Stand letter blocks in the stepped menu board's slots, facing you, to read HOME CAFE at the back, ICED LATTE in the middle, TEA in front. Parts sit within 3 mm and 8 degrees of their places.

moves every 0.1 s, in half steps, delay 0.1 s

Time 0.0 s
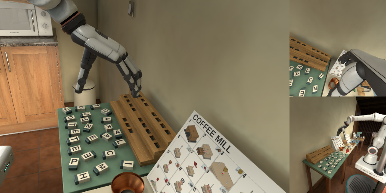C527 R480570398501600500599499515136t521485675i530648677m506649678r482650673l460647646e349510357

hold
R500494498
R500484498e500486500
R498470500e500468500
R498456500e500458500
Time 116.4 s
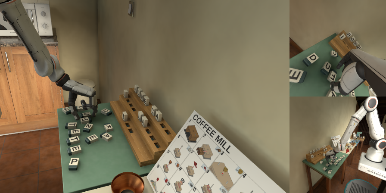C527 R443645473513597481590497543036t521527677i522606678m509562605r486557594l470555585e376491427

R500516496
R500506498
hold
R498498498502500500500
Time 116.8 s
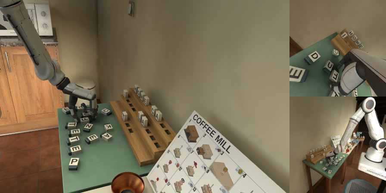C527 R443648473513597481590496543036t521527677i522606678m509562605r486557594l470555585e379493429

hold
hold
Rt500504500i499496500
Rt500506500i499494500
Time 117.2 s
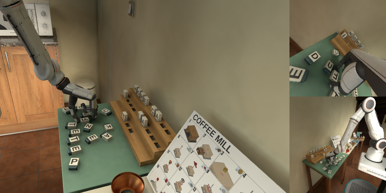C527 R443648473513598482590496543035t521527677i522606678m509562605r486557594l470555585e379493429

Rt500506500i500494500
Rt500506500i500493500
Rt500501499i500497499
Rt501504499i501494499m500500499r500500499l500500499
Rt501508498i501491498m500500496r500500496l500501497
Rt501512498i501489498m500499495l501500496
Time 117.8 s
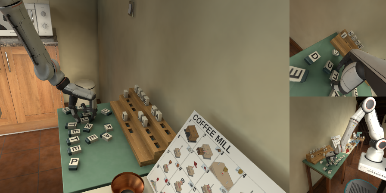C527 R443648473513598482590496543028t521532677i521600678m509562605r486557594l470555584e379493429

R500496498500498500500i501490498m500500495r500500496l501501496
R500486498500494500500m500500495r500500496l501501496
R502476498500486500500m500500496r500500496
R504474498500478500500m500500496r500501496l500501497
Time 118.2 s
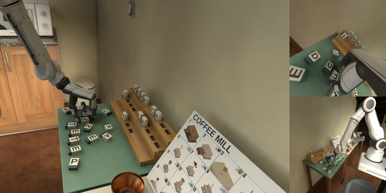C527 R443647473513598482589496545026t521533676i522599678m509562599r486557589l470556579e378492428

R504478498500472500500m500500496r500501496l500501497
R504482498502468500500
R504486498502466500500m500500496r500501496l500501497
R506488498502468500500
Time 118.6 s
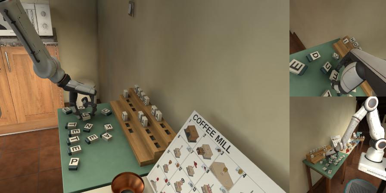C527 R444642474517597485579496562026t521533677i522599678m509562594r486558584l470558576e377489422

R506490498502470500500m500501497r499501497l500501497
R504492498502470502500
R502492498502472502500m500502498r499502498l500501499
R504492498502474500500
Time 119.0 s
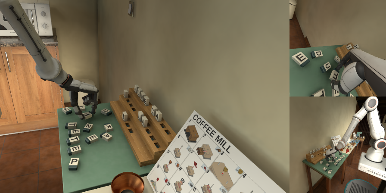C527 R445640474520597489561496579027t521533677i522599678m509563590r486559581l469559572e379488418

R504494498502474500500
R504496498502474502500
R504496498502472502500
R506496498502470502500
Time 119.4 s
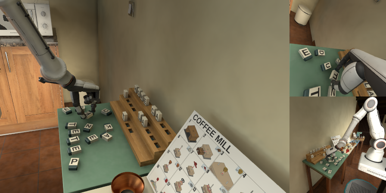C527 R446639474522597493544496590027t521533677i522599678m509564589r485560580l469560572e381488415

R506496496500468502500
R504498494500466502500
R506498496500462502500
R508498498500454502500
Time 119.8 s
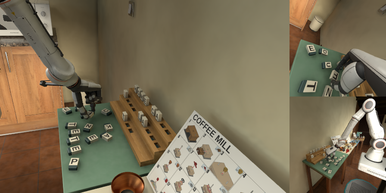C527 R448639474523597498521497598027t521533677i522599678m509564589r485560580l469560572e384489412

R512498498502448502500
R514500497502440504500
R516502499500430504500
R518504499500424502500
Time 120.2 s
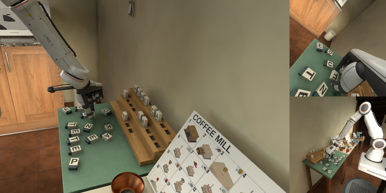C527 R450638474522597507482497598027t521533677i522599678m509564589r485560580l469560572e392493412

R518506497500422502500
R516506497498424502500
R516508499498424502500
R516508501500424502500
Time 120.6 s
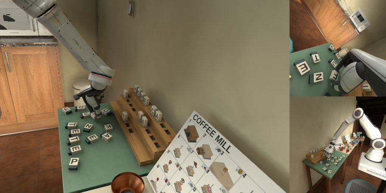C527 R453640474515597517431498572027t521533677i522599678m509564589r485560580l469560572e405502415

R516510501500422502500
R512510502498424502500
R510512502498422500500
R508512502498428500500
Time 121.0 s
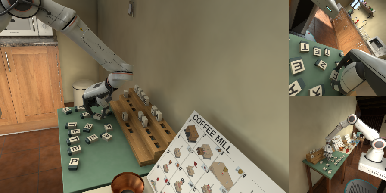C527 R456642474502597522403497522027t521533677i522599678m509564589r485560580l469560572e415516422

R506510504498432500500
R504508504498444500500
R500506502500456500500
R498508500500474500500
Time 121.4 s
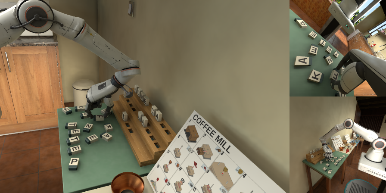C527 R458644474492598520404497473027t521533677i522599678m509564589r485560580l469560572e418527431

R498514500
R498514500
R498510500
R498504500
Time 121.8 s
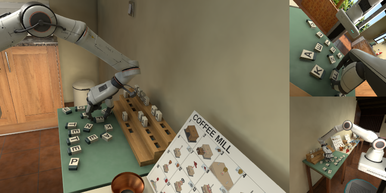C527 R457647474489598519407497462027t521533677i522599678m509564589r485560580l469560572e418530434

hold
hold
hold
R500498498500498500500
Rt501507499i501493499
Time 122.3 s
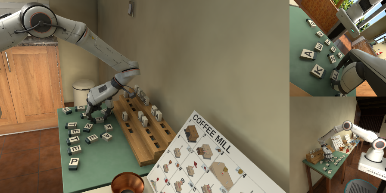C527 R457648475489598519407497462027t521533677i522599678m509564589r485560580l469560572e418531434

R498500498t500502500i500498500
R498500498t500499500i500501500
Rt500499500i500501500
R500498498t500498500i500502500
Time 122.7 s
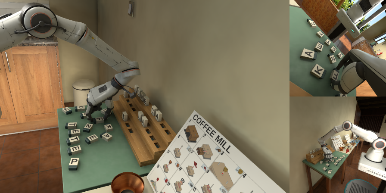C527 R457648475489598518408497462029t521532677i521601678m509564589r485560580l469560572e418531434

R500494498t500497500i500502500
R498488498t500495500i500505500m500499503r500499502l500499502
R498478498t500497500m500499508r500499505l501497504
R498470498m500499508r500499505l501497508
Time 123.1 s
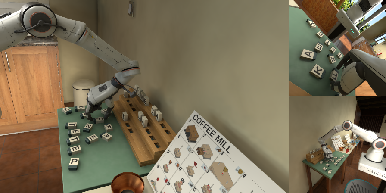C527 R457646475489598518408497462035t521528677i521604678m509563591r486559581l468559573e418530434

R498464498m500500509r500498509l501499504
R500460498m500500508l501497505
R500454498i500499500m500499507r500499507l501498504
R500454498r500500503
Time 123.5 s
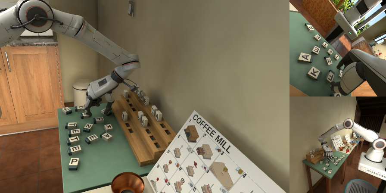C527 R457639475489598518408497462036t521527677i521606678m509562602r486557590l469555580e416526433

R498476498r500500503l501500502
R498504498l501501502
hold
Rl500501501
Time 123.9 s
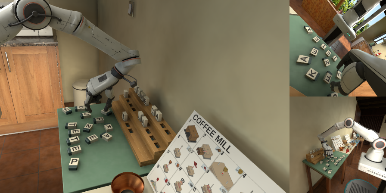C527 R457635474489598518408497462035t521527677i521605678m509561605r486557594l470555584e415524432

hold
hold
R500486500496510502500t500504500i500495500
R502474502490522504500t500505500i500494500
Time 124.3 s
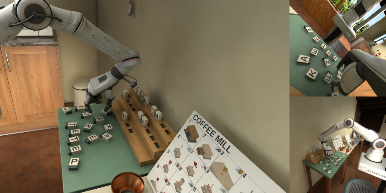C527 R457635474489598518407497462035t521527677i521605678m509561605r486557594l470556584e416524432

R506474502484534505500t500505500i500493500
R508486504480544509500t500505500i500494500
R510494506475556513500t500504500
R514498507471564513500t500504500
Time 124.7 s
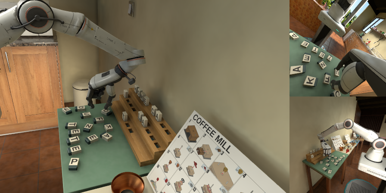C527 R459631475488599508401488491025t521533677i522597679m509561605r486557594l470556584e417526431

R516504507471566513500i500496499r500500499
R516508507471566513500t500506499i500493498m500500497r500501497l501500498
R516514507469566513500t500501500i499500500m500500501r500501500l501500500
R516516507471566513500r500500501l500500501
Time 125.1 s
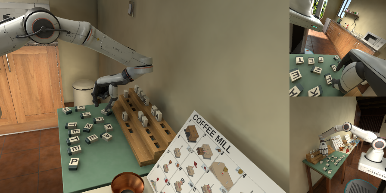C527 R462632477478597493411483542017t522538676i522592677m509561603r486557592l470556583e423534429

R516520505471566513500
R516520503472564511500
R512518502476556509500
R506514500482546507500
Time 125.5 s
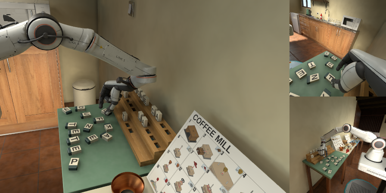C527 R465636478463592486443490582020t521537677i521596678m509561606r486557594l469556585e426537426

R504510498486534503500
R502506496490524502500
R500502498496512500500
hold
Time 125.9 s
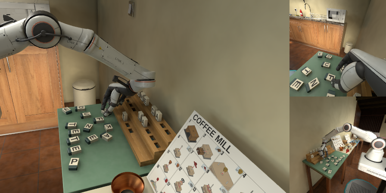C527 R465638478456588486464497593020t521537677i521596678m509561606r486557594l469556585e426535423

hold
R492516496
R488532496500498498500
R490538496
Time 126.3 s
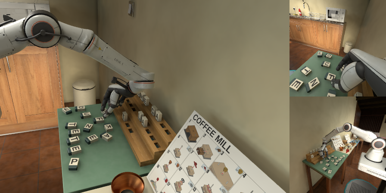C527 R464640477456589486464497593020t521537677i521596678m509561606r486557594l469556585e426535423

R496532498
R500524498
R500516498
R498508498
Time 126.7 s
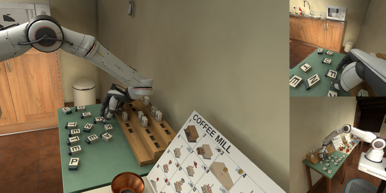C527 R464647477456589486463497593020t521537677i521596678m509561606r486557594l469556585e427538424

hold
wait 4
R498498500
Rt499500500
hold
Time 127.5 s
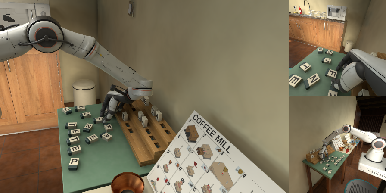C527 R464648477457589486463497593020t522537677i521596678m509561606r486557594l469556585e427539424

R498498498
hold
Rt500505500i500493500
hold
Rt500505500i500493500
Rt500505500i501493500
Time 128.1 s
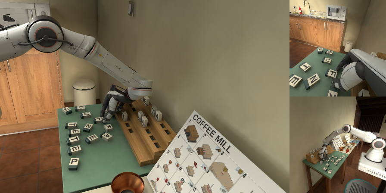C527 R463648477457589486463497593014t521541677i521591679m509561606r486557594l469556585e427539424

Rt500503499i501495499m499500499r500500499l501500499
Rt500506498i501492497m500500497r500500497l501500497
Rt501510497i502489496m500499495r500500496l501501496
Rt501511497i501491497m500500495r500500496l501501496
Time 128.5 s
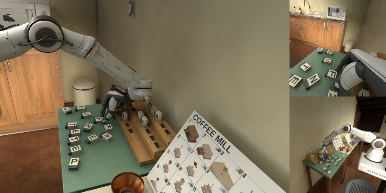C527 R463648477457589486463497593012t521541677i522588678m509562604r486557592l470556583e427539424

R500492496502500498500t501512497m500500495r500500496l501501496
R504478492504500496500i501491498m500500495r500500496l501501497
R515464483507500486500t501510498m500500496r500501496l500501497
R527452471511502474500t501510498m500500496r500501496l500501497
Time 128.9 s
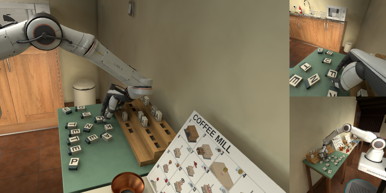C527 R464645476459590488463496593011t521542676i522588678m509562598r486557587l470557578e427537423

R540442459517502463500i502489497m500500496r500501496l500501497
R552436446522502453500
R562436438524502451500i501490497m500500496r499501496l500501497
R566438436522502453500
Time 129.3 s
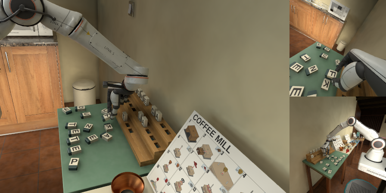C527 R476634467488599501464495593012t521542677i522588678m509562593r486558583l470558575e420518414

R568444439520502455500m500501497r499502498l500501498
R572446437520502455500
R574452437520502457500m500502498r500502499
R576456439520502457500
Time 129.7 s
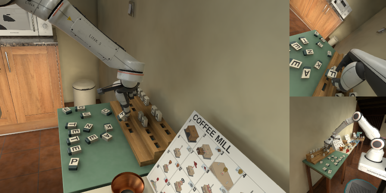C527 R493621455522596517463493593012t521542677i522588678m510563590r485560580l469560573e412505403

R578460439520502455500
R576466441520502453500
R578474447522502449500
R576486453524502445500
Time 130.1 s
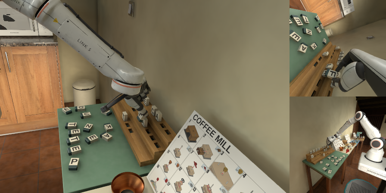C527 R512612442553579530462491592013t521542677i522588678m510564589r486560580l469560572e410502394

R563500466524504449500
R549508478522504455500
R530512491515502463500
R516514499511502472500
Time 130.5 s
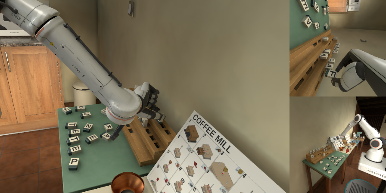C527 R526611436577550539460490591013t521542677i522588678m510564589r486560580l469560572e415508387

R506512502509502482500
R502504502
hold
hold
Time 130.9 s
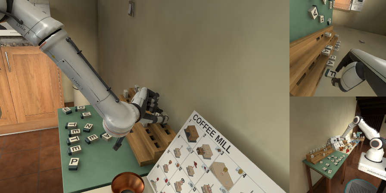C527 R529612436582540540460490591013t521542677i522588678m510564589r486560580l469560572e419512386

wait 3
R496498502
R496498504
hold
hold
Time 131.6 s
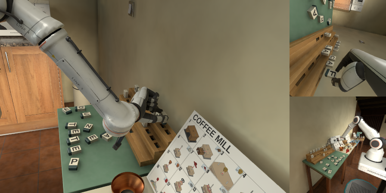C527 R528612437582540540460490591013t521542677i522588678m510564589r486560580l469560572e419512386

hold
R498510500502502498500
R498522502502502496500
R498524502502502496500
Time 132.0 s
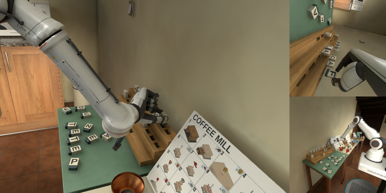C527 R528614437583539540461490591013t521542677i522588678m510564589r486560580l469560572e419512386

R498518502
R496516502
R498512502
R498506500
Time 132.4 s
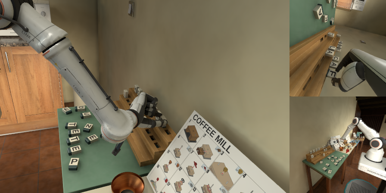C527 R528618437584538540461490592013t521542677i522588678m510564589r486560580l469560572e421515386

hold
hold
hold
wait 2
R500498498
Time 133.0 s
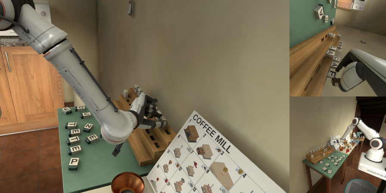C527 R528619437584538540461490592013t521542677i522588678m510564589r486560580l469560572e422516386

hold
hold
hold
Rt501505499i501495499
R498500500t500499500i500499500
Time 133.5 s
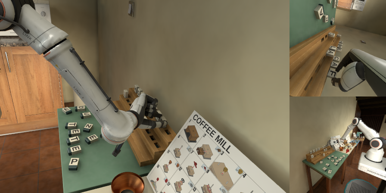C527 R528619437584538540461490592013t522542677i522588678m510564589r486560580l469560572e422516386

Ri500501500
R498500498t500498500i500501500
R498498494t500498500i500502500
R494496492t500497500i499503500
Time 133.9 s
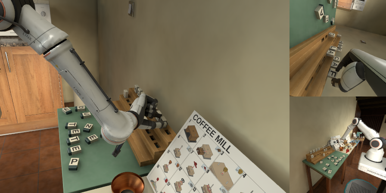C527 R528619437584538540461490592016t521540677i522590679m510564589r486560580l469560572e422516386

R484494489t500496500i499506499m500498506r500499502l501497503
R474490489t500498500i500504499m500499506r500497509l500498504
R460488490498500508500m499498511l501497508
R450486496493500516500t500501500m499500507r500499505l500499505
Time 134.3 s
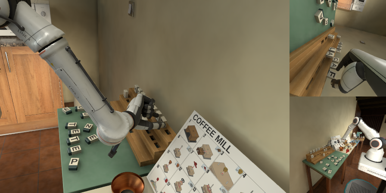C527 R524618435583538539462490592021t521536677i521596678m510562594r486558585l469557576e420514385

R432490503487498532500m499501506r500500503
R416496511480496545500m500500503r500500503l500500502
R401502518476496551500m500500503l501500502
R393508522476498553500m500500503r500500503l501500502
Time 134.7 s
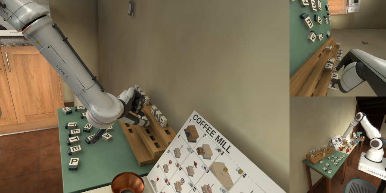C527 R508618436570562535463490592020t521537677i522596678m509562601r486557590l469556581e411503387

R391514524476498553500m500500503r500500503l501500502
R389518526478496551500m500500503l500500502
R389520528478496551500l500500502
R391524528478498551500
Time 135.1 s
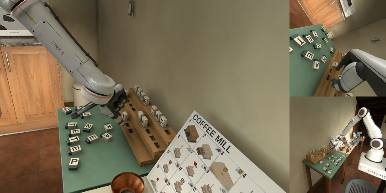C527 R483624441540588524465491593020t521537677i522596678m509561605r486557594l469556583e401495393

R393528530478498553500
R395530530476496555500
R399534530474496561500
R409538529474496563500l501499500
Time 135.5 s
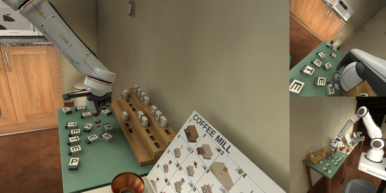C527 R458631447503600507466494594020t521537677i522596678m509561605r486557594l469556584e400495399

R433534521476496559500
R459528514480498549500
R482518507485498537500
R494512504489498526500
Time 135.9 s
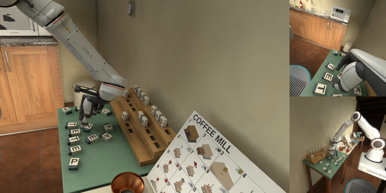C527 R444637450464593491467496594020t521537677i522596678m509561605r486557594l470555584e411506407

R498504500495500514500
R498502500
hold
hold
